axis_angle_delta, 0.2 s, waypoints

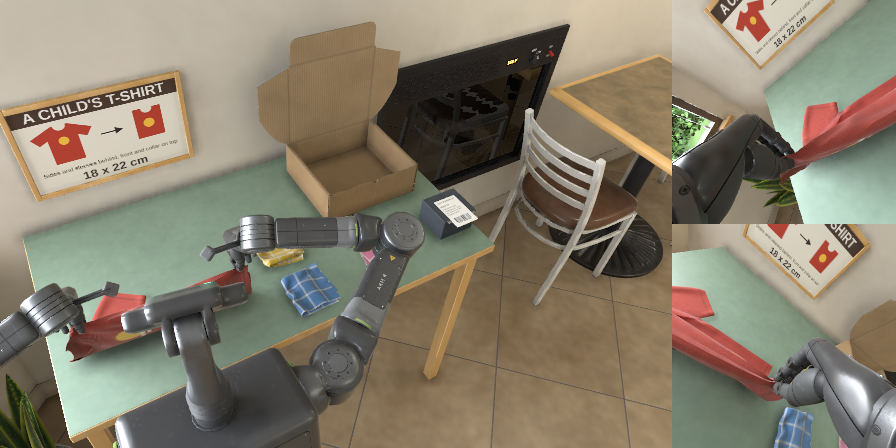R 451 -193 174, 1 0 -100, 100 0 1, 0, tips 15 37 125, 21 50 126, 4 51 126, -13 47 122, -28 49 110. L 450 167 173, 1 0 -100, -100 -1 -1, 0, tips 15 -38 126, 22 -52 126, 4 -52 125, -13 -47 122, -27 -49 110. Base. Camera -365 57 1157, 60 -38 -71, -50 -87 4

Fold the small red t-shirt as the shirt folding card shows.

right position: -0.5 0.0 -0.3; rotation: -0.50 0.86 0.08 0.3; thumb: 0.2 2.0 -0.7; index: -0.1 -1.0 -0.4; middle: 0.0 -0.5 -0.2; ring: 0.0 0.0 0.0; little: 0.0 0.0 0.0
left position: -0.5 0.0 -0.3; rotation: 0.37 0.67 -0.65 0.8; thumb: 0.2 -2.3 -0.9; index: -0.2 1.3 -0.5; middle: 0.0 0.5 -0.2; ring: 0.0 0.0 0.0; little: 0.0 0.0 0.0
base: 0.0 0.0 0.0
